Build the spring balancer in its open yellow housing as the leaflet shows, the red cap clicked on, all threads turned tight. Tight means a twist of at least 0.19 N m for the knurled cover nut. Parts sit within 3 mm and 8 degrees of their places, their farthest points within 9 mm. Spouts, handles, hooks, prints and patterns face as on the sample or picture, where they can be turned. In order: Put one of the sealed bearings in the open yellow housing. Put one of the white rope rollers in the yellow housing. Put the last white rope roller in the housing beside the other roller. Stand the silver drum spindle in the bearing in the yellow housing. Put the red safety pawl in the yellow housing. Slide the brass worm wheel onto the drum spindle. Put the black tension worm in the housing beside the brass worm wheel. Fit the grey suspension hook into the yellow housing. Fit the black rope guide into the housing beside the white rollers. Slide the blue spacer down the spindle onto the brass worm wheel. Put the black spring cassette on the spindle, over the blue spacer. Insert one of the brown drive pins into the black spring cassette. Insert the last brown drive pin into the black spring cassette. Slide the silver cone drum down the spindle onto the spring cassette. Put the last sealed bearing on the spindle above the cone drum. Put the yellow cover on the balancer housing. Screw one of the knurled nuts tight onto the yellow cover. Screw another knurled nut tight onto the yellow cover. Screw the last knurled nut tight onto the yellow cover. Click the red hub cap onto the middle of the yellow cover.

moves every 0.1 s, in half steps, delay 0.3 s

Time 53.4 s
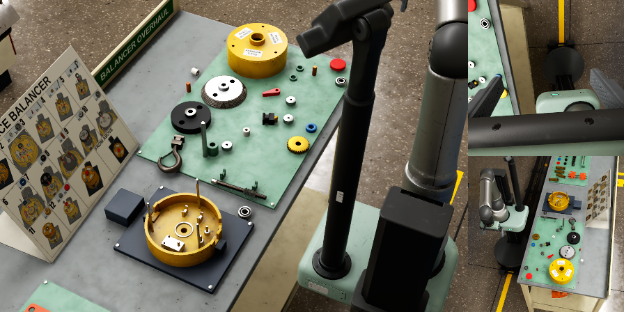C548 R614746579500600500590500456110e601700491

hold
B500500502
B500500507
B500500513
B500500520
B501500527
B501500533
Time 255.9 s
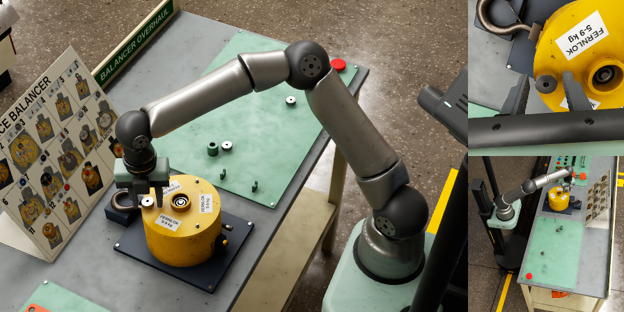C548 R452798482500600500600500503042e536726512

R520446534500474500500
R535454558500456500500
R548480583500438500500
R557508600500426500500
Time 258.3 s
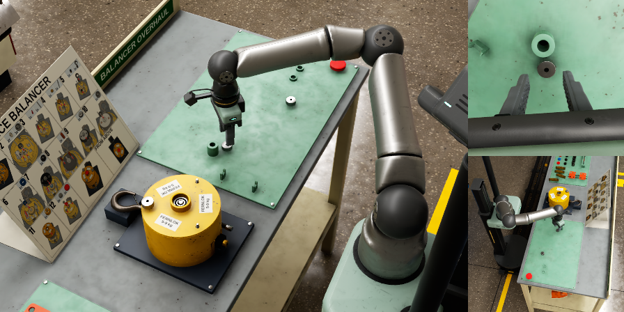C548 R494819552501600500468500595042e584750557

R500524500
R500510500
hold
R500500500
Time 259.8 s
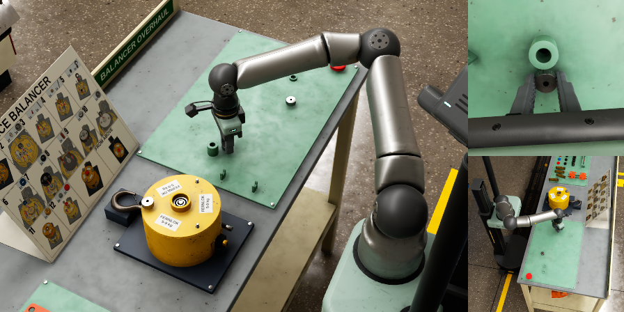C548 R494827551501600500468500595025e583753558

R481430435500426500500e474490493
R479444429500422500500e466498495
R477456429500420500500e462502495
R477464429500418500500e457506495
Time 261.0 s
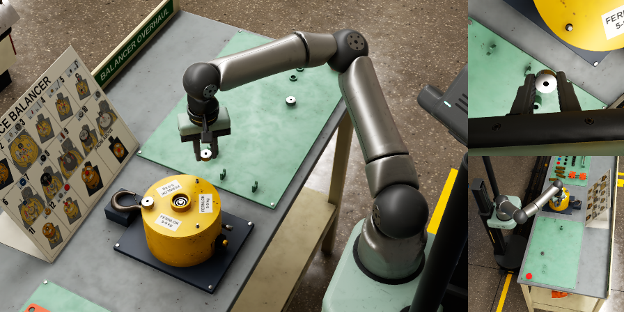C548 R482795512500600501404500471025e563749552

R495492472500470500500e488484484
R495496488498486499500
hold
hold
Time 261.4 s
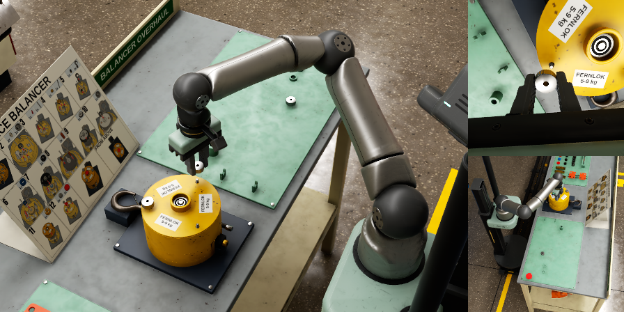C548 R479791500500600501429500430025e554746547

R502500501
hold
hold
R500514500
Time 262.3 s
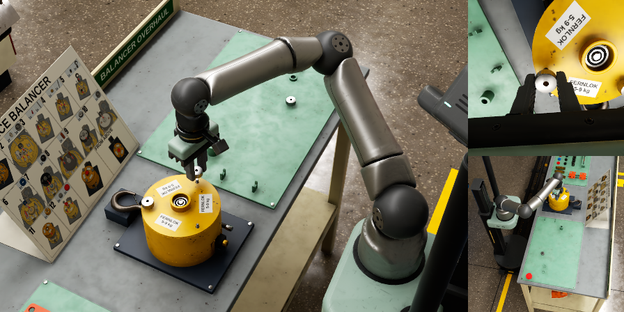C548 R478793498500600500434500425025e554747547

R500510500
R503506499
hold
hold
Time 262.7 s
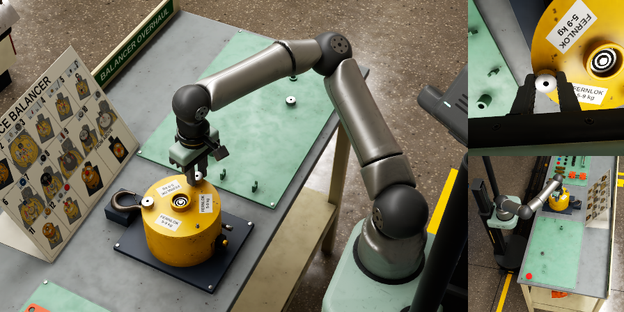C548 R478797499500600500433500425025e554748548

R503506499500522500500
R503506499500550500500
R503506499500578500500e512470486
R503506499500602500500
R503506499500612500500
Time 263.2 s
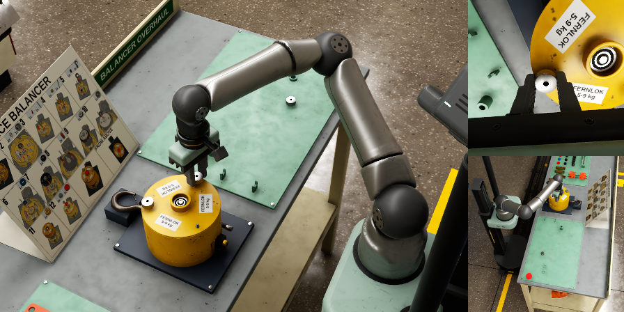C548 R478797499500600500429500430025e554747548

R503506499500612500500e517452468
R503506499500614500500
R501506498500614500500
R501506498500614500500
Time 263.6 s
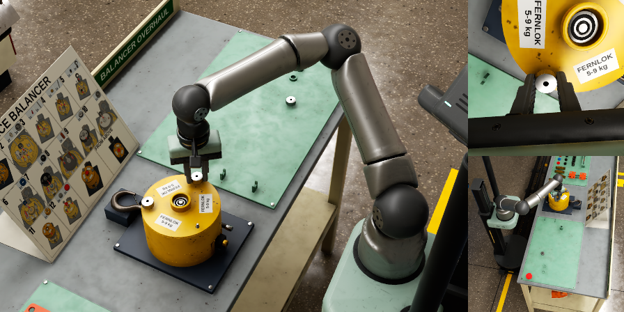C548 R478797499500600500400500493025e557738543

R501506498500614500500
R500506500500614500500
R500506500500614500500e508460452
R500506500500614500500
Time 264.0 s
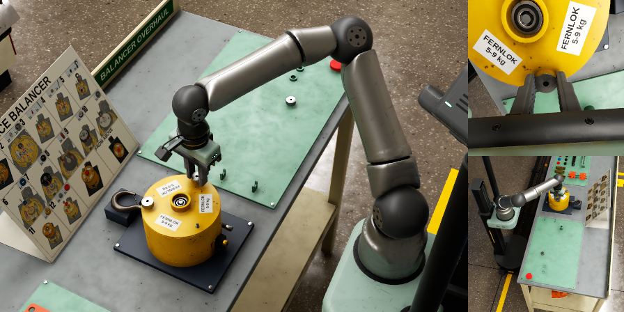C548 R478797499500600500429500571025e561726534

R500506500500612500500
R500506500500614500500
R500506500500614500500
R500506500500614500500
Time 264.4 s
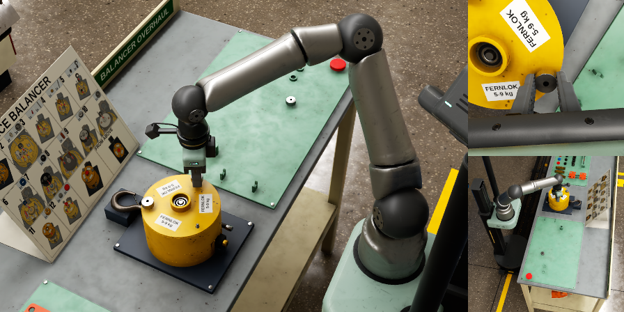C548 R478797498500600500507500600025e563717522

R502506501500614500500
R502506501500614500500
R502506501500614500500e498488470
R502506501500614500500e499496490
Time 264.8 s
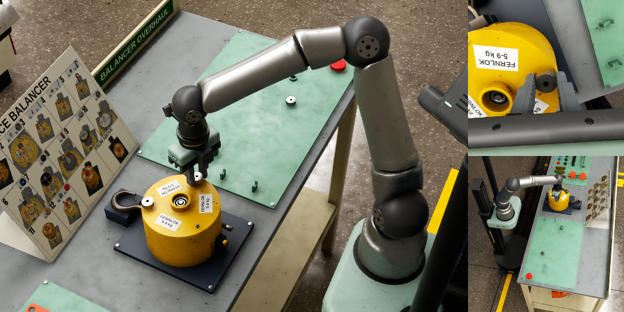C548 R478797498500600500580500560025e563711511

R502506501500614500500e500500496
R502506501500614500500e501498494
R502506501500614500500
R502506501500614500500
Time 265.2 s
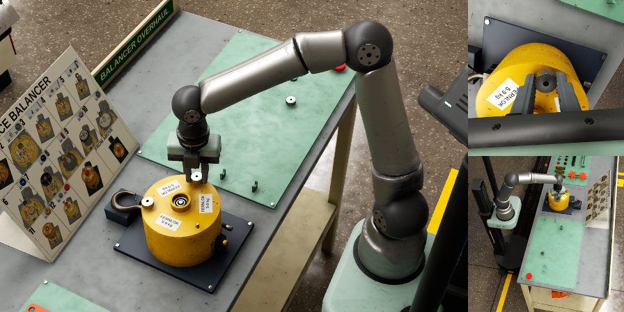C548 R478797498500600500598500479025e563708505

R502506501500606500500
R502506501500566500500
R502506501500524500500
hold
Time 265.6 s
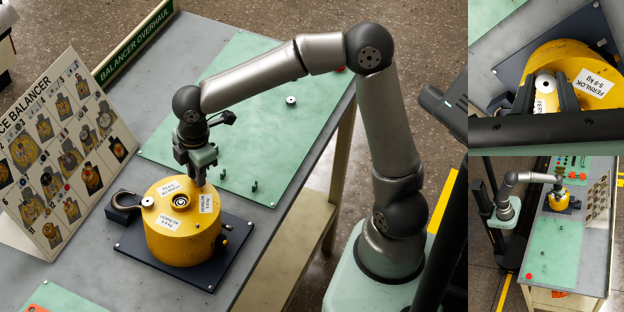C548 R478798498500600500548500412025e563707501

hold
R500500500
hold
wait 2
R502502501500478500511
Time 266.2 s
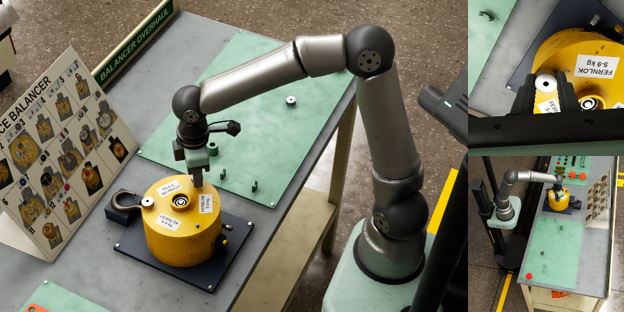C548 R478798498500600500521500402025e563706499

R502506501500450500500
R502506501500422500500
R500500500500400500500e501510528
R500498500500392500500
R500500500500390500500
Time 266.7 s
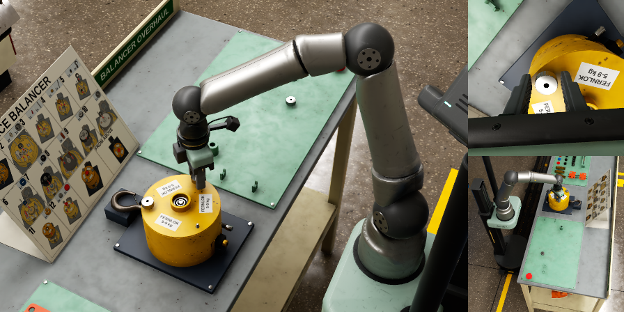C548 R478798498500600500545500411036e563707501

R502500501500388500500
R500498500500388500500
R500498500500390500500
R499500502500390500500
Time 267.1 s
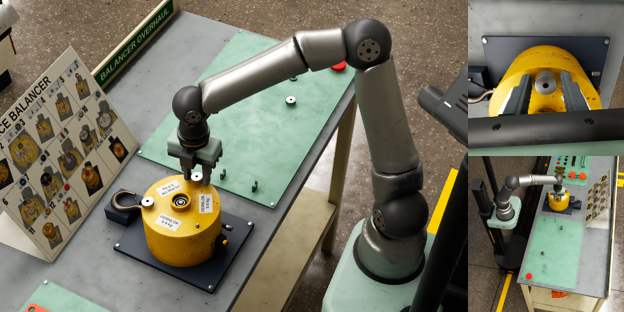C548 R478798499500600500596500473036e563710509

R500500500500390500500
R500500500500388500500
R500502500500390500500
R500502500501390498500
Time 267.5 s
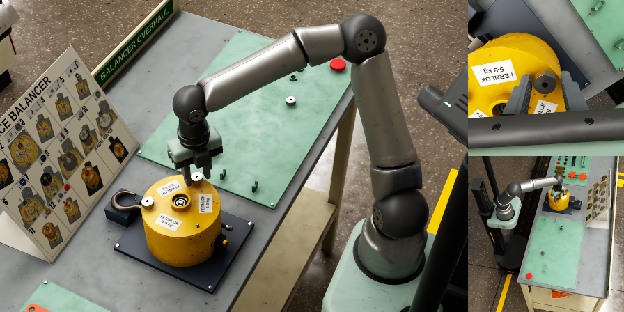C548 R479798499500600500584500554036e563716520

R499500497501390498500
R499500497500390500500
R500500500500388500500e484554546
R499500502500388500500
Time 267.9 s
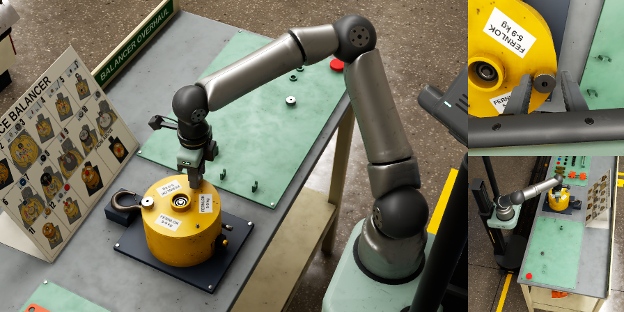C548 R478798499500600500515500599036e561725532

R500502500500390500500
R501502498500390500500e480552532
R500500500500390500500
R499500502500390500500e479552525
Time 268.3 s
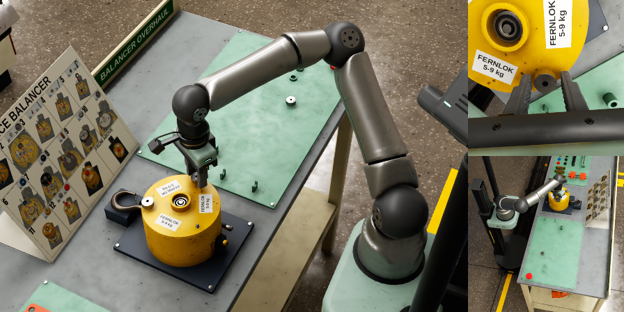C548 R478798499500600500436500577036e558736541

R501500498500388500500
R500502500500388500500e491522509
R500500500500390500500e497504501
R501500498500390500500e497504501
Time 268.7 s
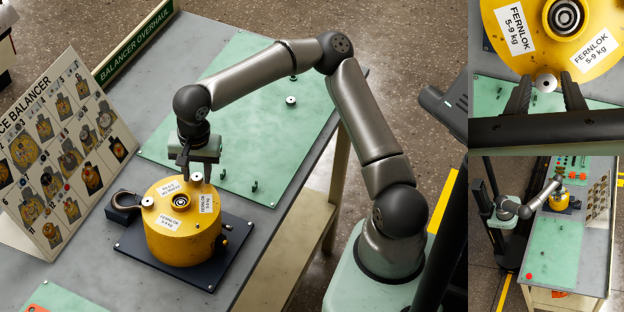C548 R478798499500600500400500503036e554747548

R500500500500390500500e500500500
R500500500502388501500e501496498
R500500500500388500500e501496498
R500500500500396500500
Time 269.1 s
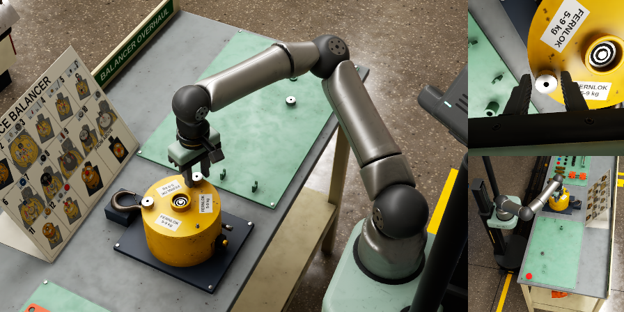C548 R478798498500600500432500427036e552751549

R500500500500436500500
R500500500500478500500
R500500500
hold
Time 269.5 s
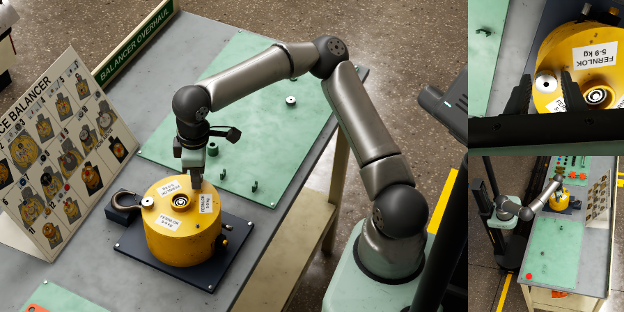C548 R478798498500600500503500400036e552751549

R500500500500504500464
R500500500500524500500
R499500502500548500500
R500500500500578500500e514468487
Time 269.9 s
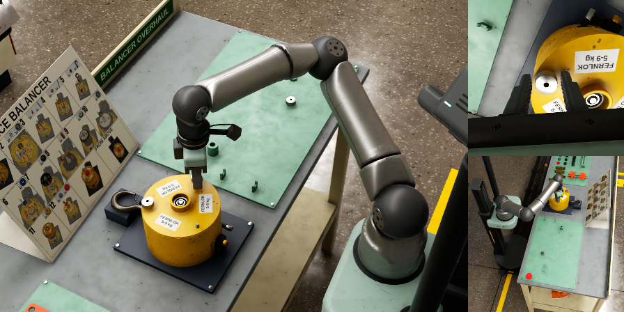C548 R478798499500600500506500400036e552752550

R499500502500600500500
R499500502500610500500
R499500502500612500500e519450474
R499500502500612500500
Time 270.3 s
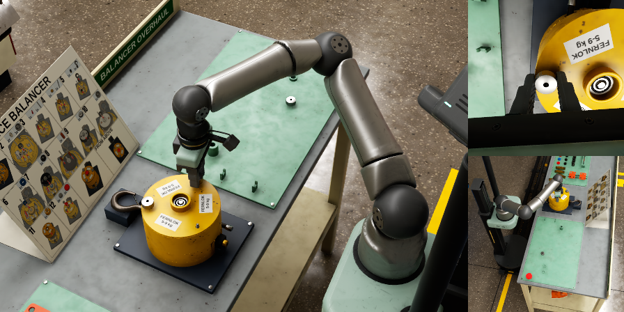C548 R478798498500600500462500407026e554748548

R501500503500610500500
R501500503500612500500
R501500503500612500500e516452458
R501500503500612500500
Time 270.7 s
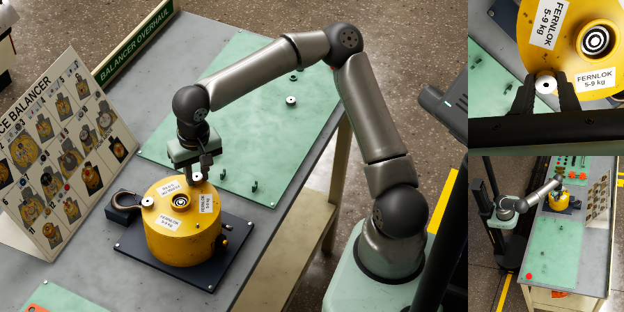C548 R478798498500600500406500467026e558737542

R501500503500612500500
R501502503501612498500
R502502501501612498500
R504502502501610498500
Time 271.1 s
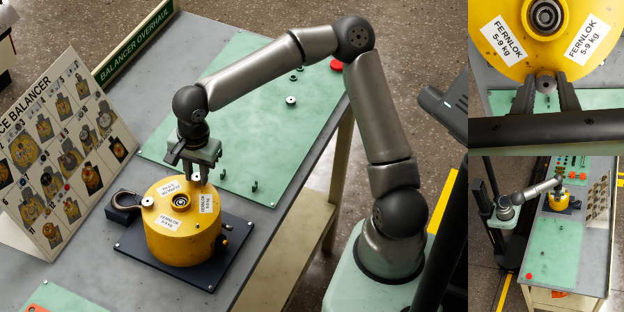C548 R478798498500600500413500549026e561726533

R504502502501610498500
R504502502501612498500
R504502502501612498500
R502502501501610498500
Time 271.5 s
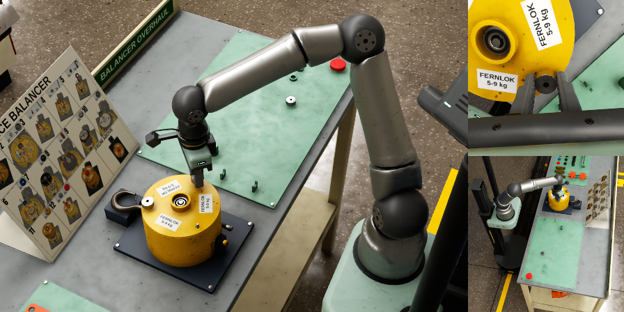C548 R478798498500600500479500598026e563716521

R502502501500612500500
R502502501500612500500
R502502501498612499500e499490477
R502502501500612500500e498496495
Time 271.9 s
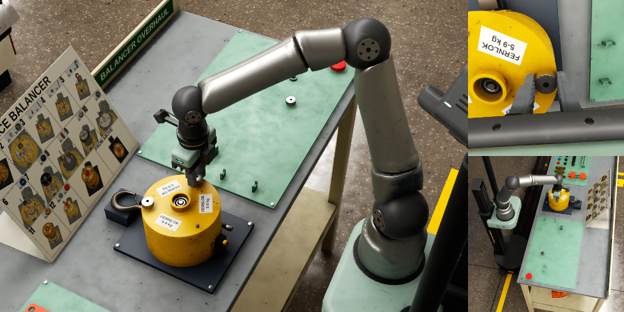C548 R478798499500600500559500581026e563710510

R502502501500610500500e499500502
R502502501498610499500e501502503
R500502500500612500500e501500498
R500502500500612500500e500500500
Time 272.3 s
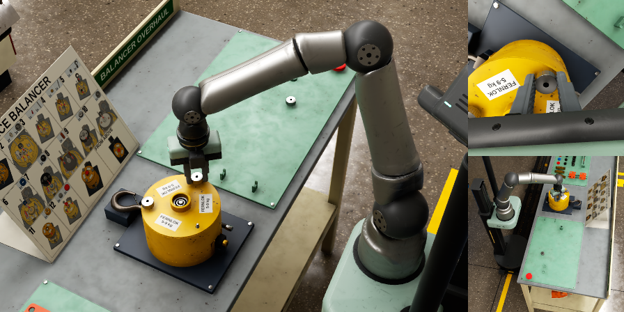C548 R478798499500600500600500509026e563708504

R500502500500612500500
R500502500500610500500
R500502500500602500500
R500502500500564500500
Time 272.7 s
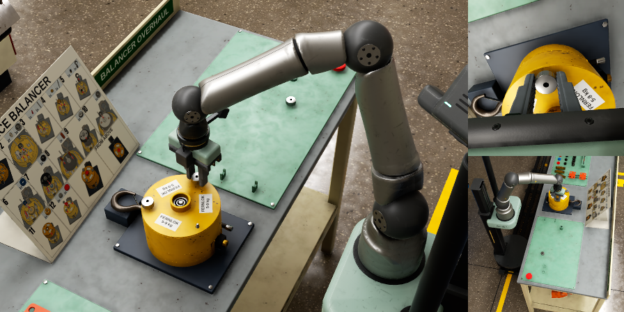C548 R478798499500600500572500431026e563708504

R500502500500522500500
hold
hold
R500502500500476500510
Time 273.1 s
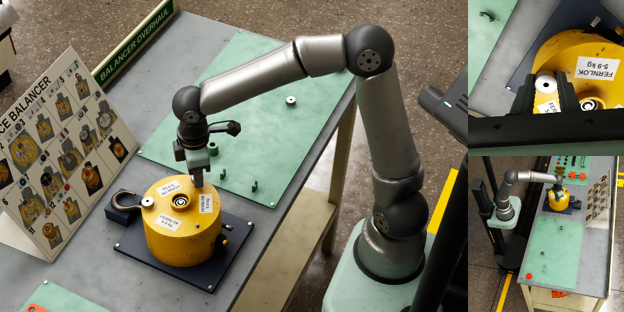C548 R478798498500600500520500402026e563706500

R500502500500448500500
R500500500500420500500e503506520
R500500500500400500500
R500500500500390500500
